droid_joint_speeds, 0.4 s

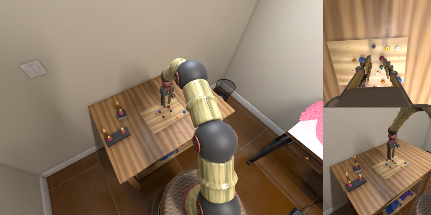R joints -1 41 29 66 1 43 -21, 720 17 79, -1 1 -100, 37 -93 -1, 37. Torso joints 256. Base. Camera 53 178 977, 57 -11 -81, -18 -98 0

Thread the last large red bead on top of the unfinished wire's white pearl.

[0.06, 0.07, 0.01, -0.04, 0.00, -0.05, -0.06, 0.72, 0.000, 0.000, 0.000, 0.000]
